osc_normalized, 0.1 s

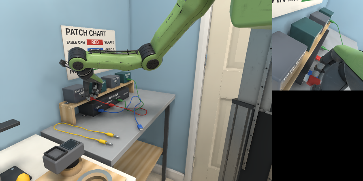R 399 -520 925, 11 -14 -98, -80 -60 -1, 15, tips 15 32 124, 24 62 125, 7 63 125, -10 43 56. Base. Camera 533 217 1174, -43 -85 -29, -89 45 -1

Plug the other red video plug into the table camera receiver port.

[0.024, -0.025, 0.006, 0.021, 0.018, -0.025, 0.99, 0.000, 0.000, 0.000, 0.000, 0.000, 0.000, 0.000, 0.000, 0.000, 0.000, 0.000, 0.000, 0.000, 0.000, 0.000]
